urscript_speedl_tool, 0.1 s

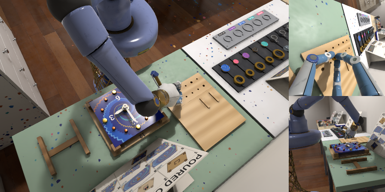R 142 651 407, 51 62 59, 86 -40 -32, 7, tips 0 -15 146, 4 2 145, -12 8 146. Base. Camera 715, 1 86 50, 100 -1 0

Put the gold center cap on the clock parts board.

speedl(in_tool([-0.012, -0.008, 0.006, 0.00, 0.00, 0.00]), a=5)
rq_move(255)
set_thumb([0.000, 0.000, 0.000])
set_index([0.015, 0.016, 0.015])
set_middle([-0.018, -0.002, 0.008])
set_base([0.000, 0.000, 0.00])
